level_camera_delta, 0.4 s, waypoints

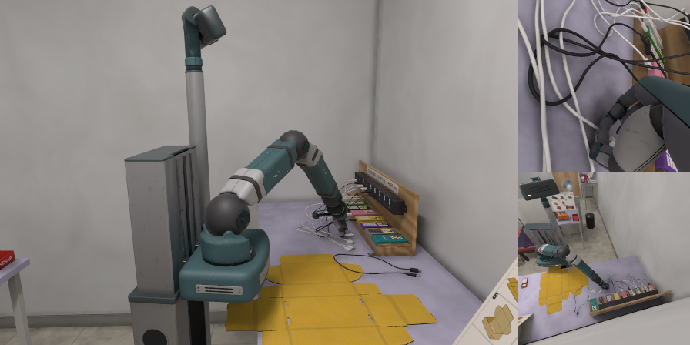R 347 580 1416, 26 96 -9, 31 0 95, 0, tips 18 40 106, 19 52 108, 7 43 65. Base. Camera 580, -1 20 98, 100 3 0

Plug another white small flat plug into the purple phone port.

R501503500500499499500t502512492i503488492m500501498 B500500500
